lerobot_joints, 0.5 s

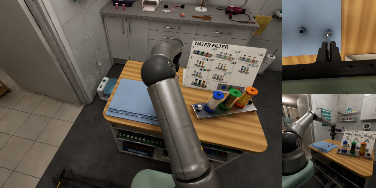R joints -39 56 -49 74 43 68 77, 655 139 111, 0 1 -100, 100 0 0, 9. Torso joints 505. Base. Camera 8 167 712, 63 14 -77, 22 -98 0
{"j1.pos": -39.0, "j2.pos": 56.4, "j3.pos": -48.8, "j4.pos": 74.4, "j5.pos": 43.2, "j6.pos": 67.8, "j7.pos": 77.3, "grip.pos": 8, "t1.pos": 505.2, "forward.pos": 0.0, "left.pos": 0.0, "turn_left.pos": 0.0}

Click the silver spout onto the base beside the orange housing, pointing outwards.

{"j1.pos": -37.6, "j2.pos": 55.1, "j3.pos": -45.3, "j4.pos": 73.5, "j5.pos": 39.2, "j6.pos": 67.1, "j7.pos": 61.9, "grip.pos": 0, "t1.pos": 505.2, "forward.pos": 0.0, "left.pos": 0.1, "turn_left.pos": 0.0}
